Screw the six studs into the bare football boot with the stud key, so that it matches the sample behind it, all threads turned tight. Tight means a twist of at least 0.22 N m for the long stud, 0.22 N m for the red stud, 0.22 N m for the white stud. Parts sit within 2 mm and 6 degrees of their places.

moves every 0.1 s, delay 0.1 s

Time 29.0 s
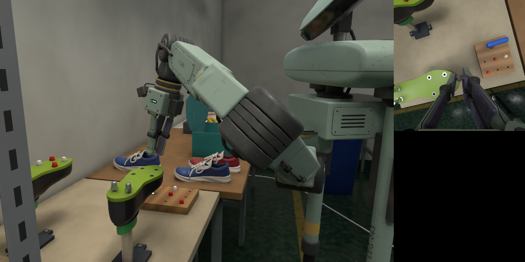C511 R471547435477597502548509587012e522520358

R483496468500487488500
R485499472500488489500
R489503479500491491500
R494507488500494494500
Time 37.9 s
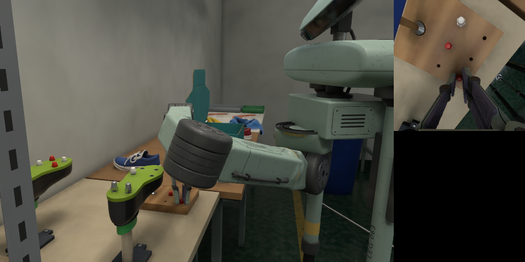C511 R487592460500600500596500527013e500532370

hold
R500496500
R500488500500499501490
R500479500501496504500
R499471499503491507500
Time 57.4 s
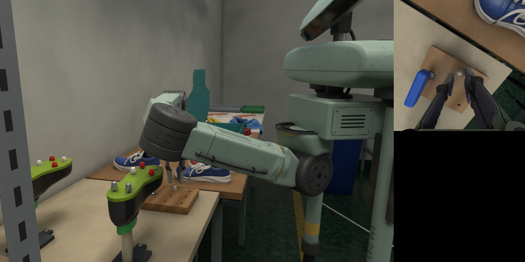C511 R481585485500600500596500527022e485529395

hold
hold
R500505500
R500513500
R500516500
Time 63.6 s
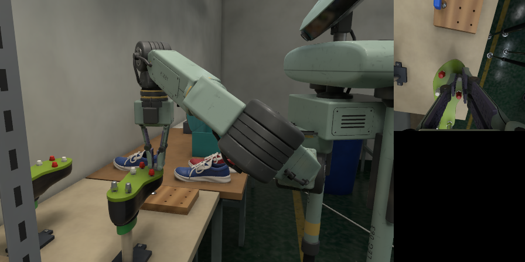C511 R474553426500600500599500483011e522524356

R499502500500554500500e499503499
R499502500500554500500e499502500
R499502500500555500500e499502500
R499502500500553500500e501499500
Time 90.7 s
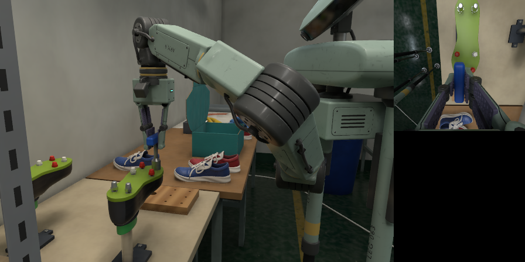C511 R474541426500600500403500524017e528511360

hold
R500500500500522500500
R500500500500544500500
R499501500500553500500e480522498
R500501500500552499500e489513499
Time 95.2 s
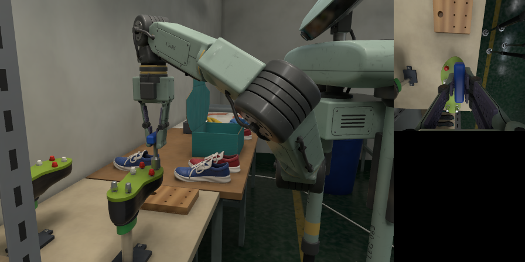C511 R474540426500600500599500490017e528511361

R500499500500445500500e502498500
R500499500500445500500e499502499
R500500500500445500500e499502499
R500500500500446500500e499502499
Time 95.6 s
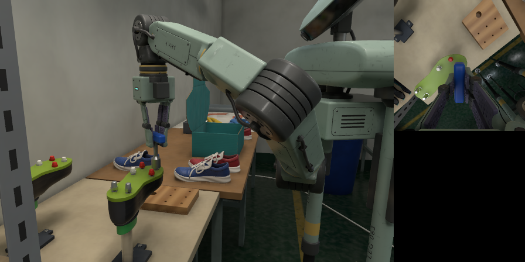C511 R474540426500600500576500565017e528510361

R500499500500445500500e501499500
R500500500500445500500e503497501
R500500500500444500500e502498500
R500500500500444500500e499501499
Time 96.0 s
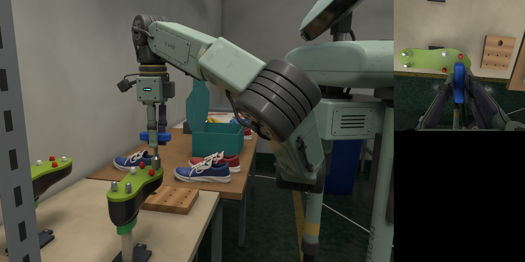C511 R474540426500600500508500600017e529510361

R500499500500446500500e499501500
R500500500500446500500e498502500
R500499500500446500500e501499501
R500500500500445500500e500500500
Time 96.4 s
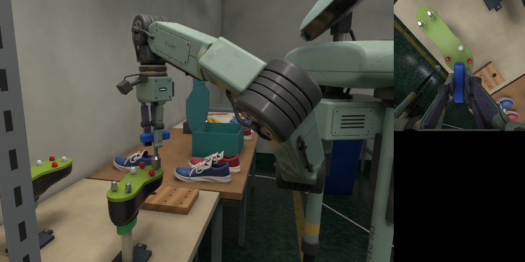C511 R474540426500600500433500574017e529510361

R500500500500445500500e500499500
R500500501500445500500e509489504
R500500500500450500500e515483506
R500502500500467500500
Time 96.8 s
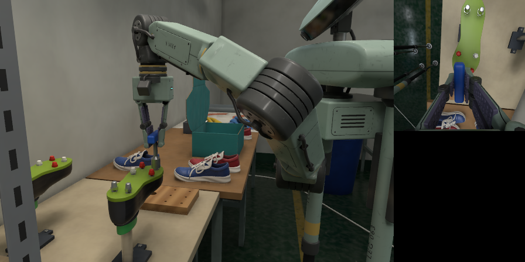C511 R474540426500600500400500503017e530508361

R500505500500487500500e503499499
hold
R500502500
hold
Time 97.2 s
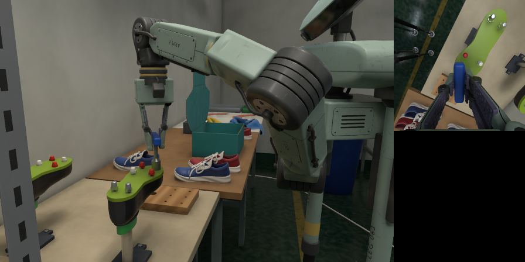C511 R474541426500600500404500474017e533506362

hold
R500500500500521500500
R500500500500543500500
R500500500500552500500e473530493
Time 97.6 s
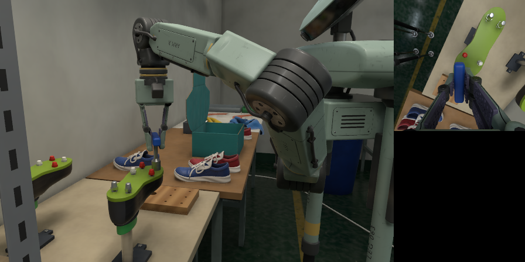C511 R474541426500600500401500485017e531508361

R500500500501552500500
R499500500501551500500e481521498
R499500500500552500500e490511500
R500500500500552500500e496504500
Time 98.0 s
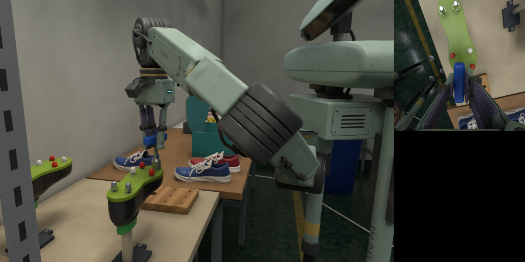C511 R474541426500600500419500558017e521519359

R500500500500553500500e500500500
R500500500500552500500e501499500
R500500500500552500500e500501500
R500500500500552500500e501499500
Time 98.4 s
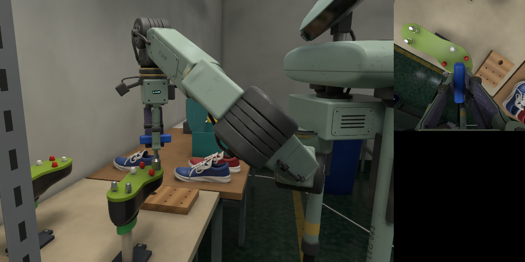C511 R474541426500600500482500598017e521520359

R500500500500552500500e502498500
R500500500500552500500e503497500
R500500500500553500500e502498500
R500500500500552500500e499501500
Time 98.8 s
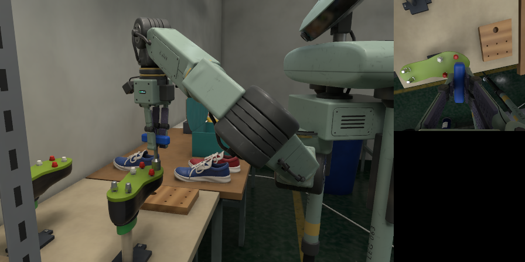C511 R474541426500600500555500583017e521519359

R500500500500553500500e498502500
R500500500500552500500e500500500
R500500500500552500500e501498500
R500500500500553500500e499501500
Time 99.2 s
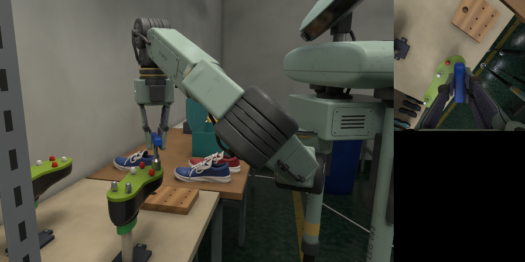C511 R474541426500600500597500522017e521520359

R499500500500552500500e498503499
R499500500500553500500e499501500
R499500500500552501500e501499500
R500500500500545501500e500501499
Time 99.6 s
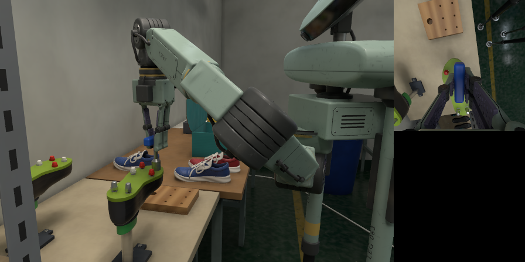C511 R474541426501600500585499448017e520520359

R499500500500537501500e501500499
R499500500500529500500e502498500
R499500500500524501500e500501500
R500500500500520501500e502499499
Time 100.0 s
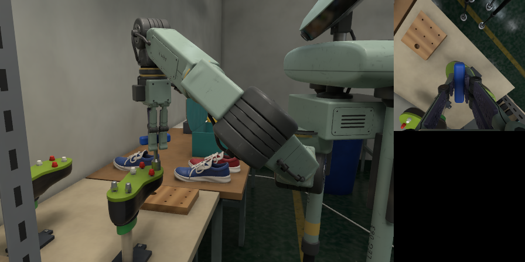C511 R474541426501600500544500410017e520520359

R499500500500515501500e506494500
hold
R499500500500503500500
hold
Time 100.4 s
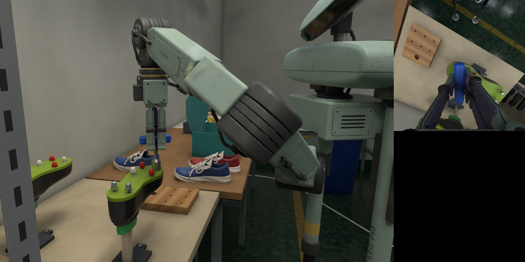C511 R474541426501600500524500403017e522518359

R500500500500501501500
hold
hold
R499497500500496500500
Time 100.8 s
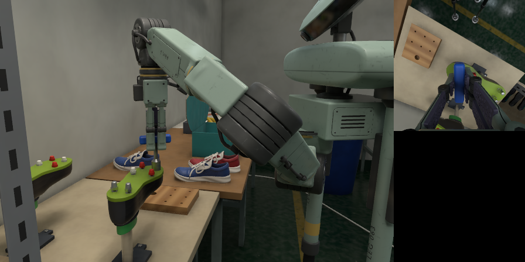C511 R474541426500600500524500403017e522518359

R499494500500488501500
R500493500500470501500e517479503
R500493500500453501500e523473505
R500497500500445501500e514484503
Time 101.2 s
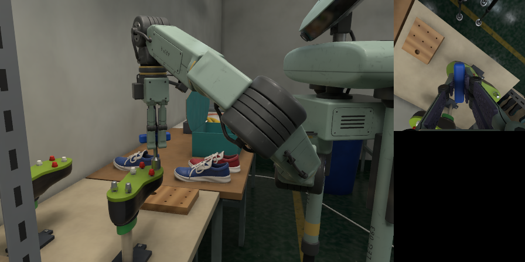C511 R474540426500600500544500410017e525514360

R499498500500443500500e505495501
R500498500500442500500e501499500
R500497500500443500500e499500500
R500497500500444500500e500499500
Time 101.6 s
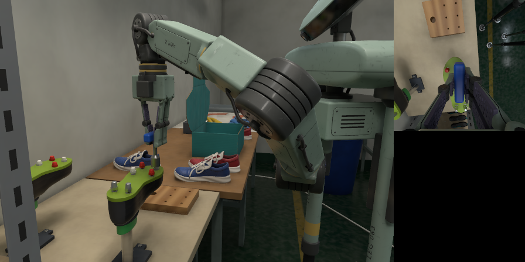C511 R474539426500600500596500471017e529510361

R500498500501446500500e500500500
R500496500500461500500e498502500
R500494499500476500500e500499501
R500495495500484500500e506496500
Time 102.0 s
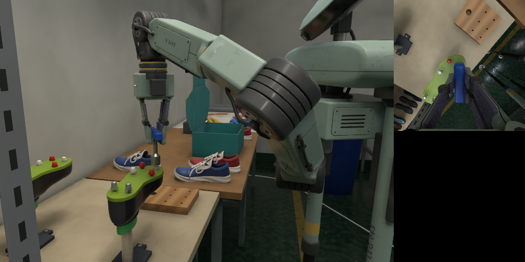C511 R474537426500600500591500542017e528510361

R499497489500486500500
R498499482500486500500
R498500479500486500500
R498500481500486500500
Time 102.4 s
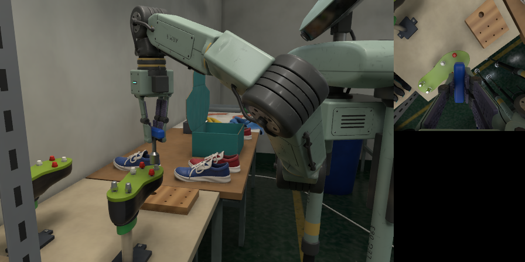C511 R474536421500600500579500562017e532508361

R498501486499486500500e505504495
R499504492499486500500e498509495
R500506498500484500500e500504497
R500505500500469500500e505497500
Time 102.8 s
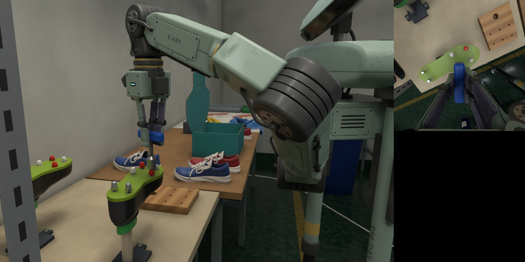C511 R473537415500600500564500577017e534510358

R500502500500453500500e503498500
R500502500500444500500e502499500
R500502500500444500500e501501499
R500501500500444500500e498503498
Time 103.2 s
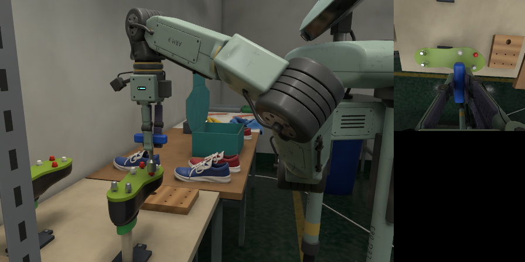C511 R473539415500600500508500600017e536509358

R500500500500442500500e499502499
R500500500500444500500e500500500
R500500500500447500500e502498500
R500503500500467500500e499503498
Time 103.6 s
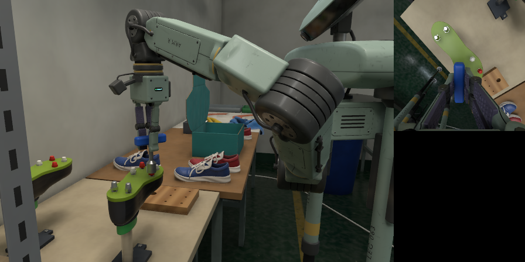C511 R473539415500600500432500573017e535510358

R500505500500488500500e496508496
R500504500e496508497
hold
hold
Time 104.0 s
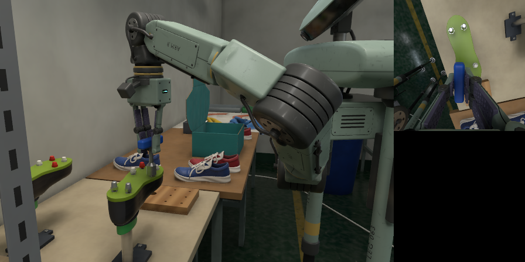C511 R473540415500600500413500550017e534512357

R500500500
hold
R500500500500510500500
R500500500500532500500
R500500500500550500500
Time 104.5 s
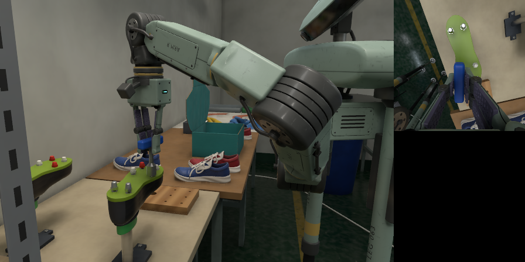C511 R473540415500600500416500554017e534513357

R500500500500555500500e485517497
R500501500500555500500e497504499
R500501500500557500500e501499500
R500500500500557500500e499501500
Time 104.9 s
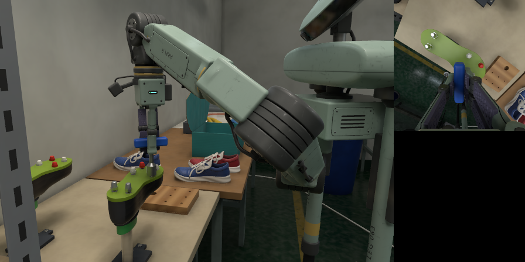C511 R473541415500600500476500597017e528519355

R500500500500556500500e500500500
R500500500500557500500e500500500
R500500500500556500500e500500500
R500500500500557500500e500500500
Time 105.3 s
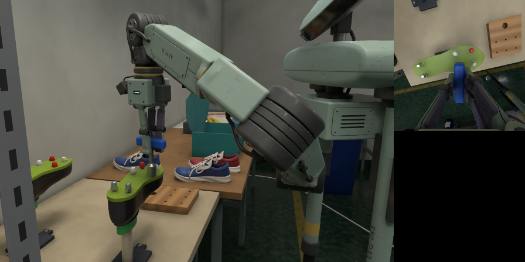C511 R473541415500600500556500583017e528519355

R500500500500557500500e498502500
R500500500500557500500e500500500
R500500500500557500500e500499500
R500500500500557500500e500499500
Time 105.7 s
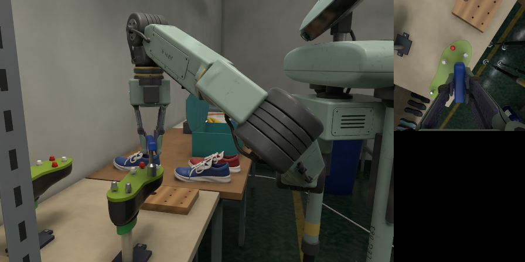C511 R473541415500600500599500515017e528520355

R500500500500557500500e499500501
R500500500499556500500e502497501
R500500500500556500500e501498501
R500500500500557500500e498502500
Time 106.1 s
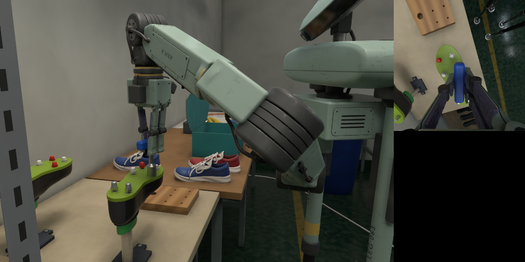C511 R473541415500600500577500436017e528519355

R500500500500556500500e499501500
R500500500500549500500e503496501
R500500500500535500500e504495501
R500499500500516500500
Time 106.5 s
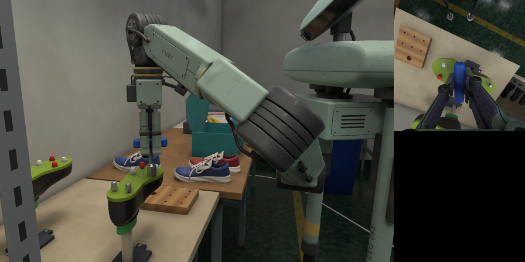C511 R473541415500600500508500400017e528519355

R500496500500500500500
R500494500500483500500
R500496500500463500500
R500499501500449501500
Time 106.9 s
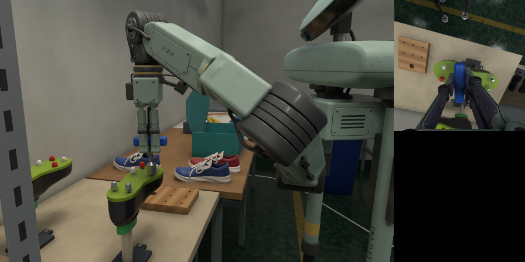C511 R473540415500600500505500400017e530517356

R500500500500444501500e514484505
R500499500500443500500e504496501
R500500500501444500500e501499500
R500500500500444500500e500500500
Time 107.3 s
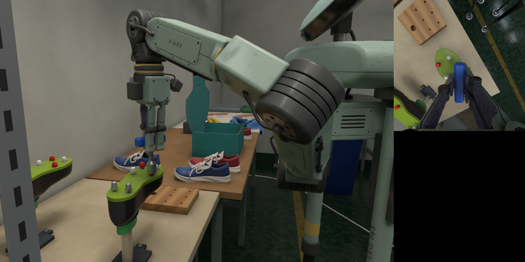C511 R473539415500600500575500433017e535510358

R500500500500443500500e501499500
R499500500500443500500e500500500
R500499500500443500500e499501499
R500499500500443500500e500501499
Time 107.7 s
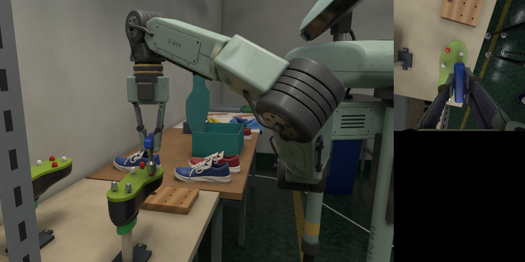C511 R473539415500600500600500510017e536510358

R500500500500443500500e499502499
R500500500500443500500e501500500
R500500500500444500500e501500500
R500499500500443500500e502498500
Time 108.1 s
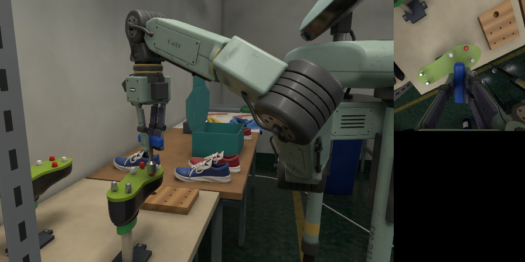C511 R473539415500600500560500580017e535510358

R500500500500443500500e500500500
R500500500500443500500e499501499
R500500500500443500500e500501499
R500499500500444500500e499501500
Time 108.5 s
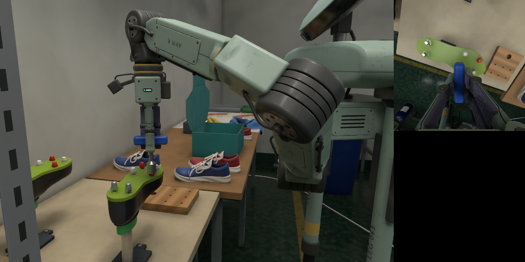C511 R473539415500600500479500598017e535510358

R500499500500444500500e501499501
R500501500500454500500e498503499
R501504500500475500500e494509496
R500505500e493510496
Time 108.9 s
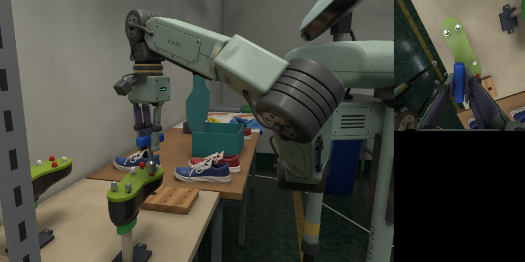C511 R473539415500600500417500555017e535510358

R500503500e496506498
R500501500500500500500
hold
hold
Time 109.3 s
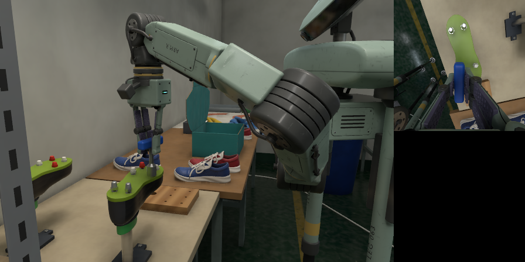C511 R473541415500600500413500550017e533513357

R500499500500523500500
R500500500500546500500
R500501500500555500500e484518497
R500501500500556500500e496504499
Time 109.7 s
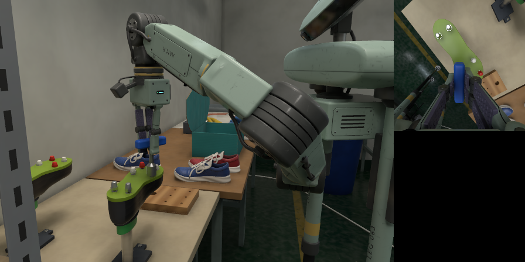C511 R473541415500600500442500582017e529518356

R500500500500556500500e501499500
R500500500500556500500e499502500
R500500500500555500500e500501500
R500500500500555500500e500499500
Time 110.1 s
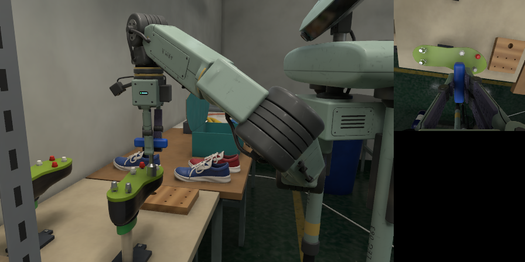C511 R473541415500600500521500598017e528520355

R500500500500556500500e501499500
R500500500500557500500e500500500
R500500500500556500500e498502500
R500500500500557500500e499500500
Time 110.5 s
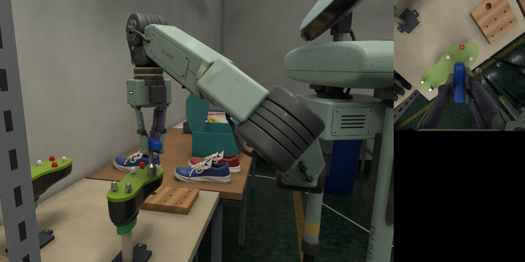C511 R473541415500600500586500551017e528519355

R500500500500556500500e500500500
R500500500500557500500e501499500
R500500500500556500500e500500500
R500500500500557500500e502497501
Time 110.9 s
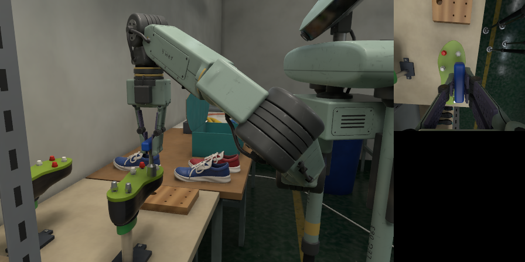C511 R473541415500600500596500472017e528520355

R500500500500558500500e500499501
R500500500500556500500e498502500
R500500500500557500500e499501500
R500500500500554500500e503496501
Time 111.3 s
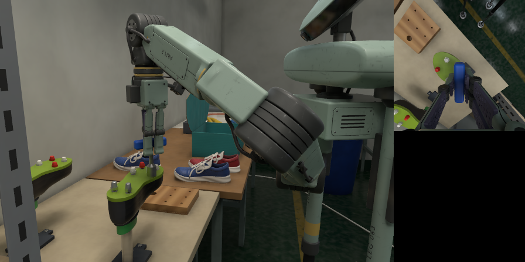C511 R473541415500600500543500410017e528520355

R500500501500541500500e502497500
R500499501500523500500
R500497500500507500500
R500495500500492500500
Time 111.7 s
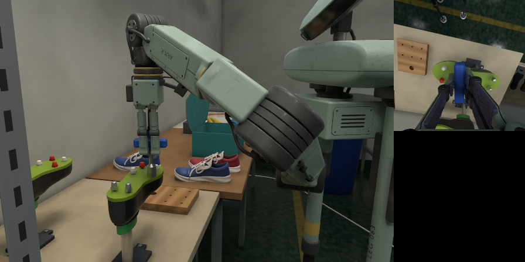C511 R473541415500600500494500400017e528519355

R500495500500470501500
R500498500500452501500
R500499500500445500500
R500500500501444500500e512487504
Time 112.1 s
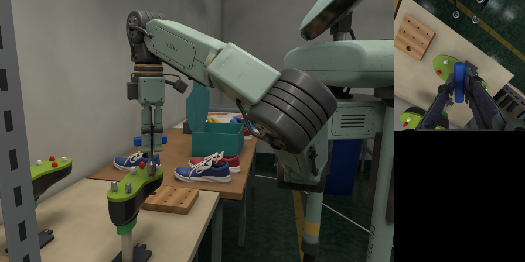C511 R473540415500600500543500410017e533513357

R500499500501443500500e502499500
R500500500500444500500e500502499
R500500500500443500500e499501500
R500500500500443500500e501499500
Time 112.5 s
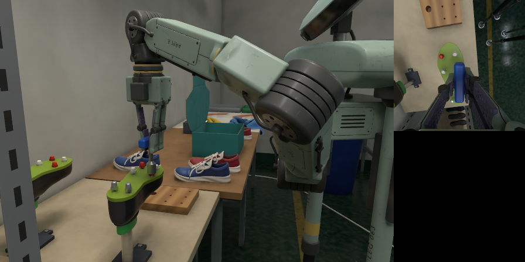C511 R473540415500600500596500471017e535510358

R500499500500443500500e500500500
R500499500500444500500e501499501
R500500500500444500500e500500500
R500500500500442500500e499502499
